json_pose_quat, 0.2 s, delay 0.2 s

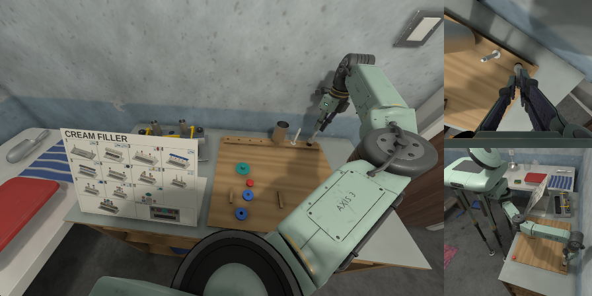R 826 -301 915, 0 0 -100, 57 -82 0, 7. Base. Head 11 47. Camera 234 15 1340, 67 13 -73, 19 -98 0
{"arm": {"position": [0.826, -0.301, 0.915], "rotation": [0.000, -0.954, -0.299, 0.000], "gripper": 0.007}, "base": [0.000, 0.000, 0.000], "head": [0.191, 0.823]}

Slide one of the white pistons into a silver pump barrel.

{"arm": {"position": [0.822, -0.266, 1.002], "rotation": [0.000, -0.954, -0.299, 0.001], "gripper": 0.008}}
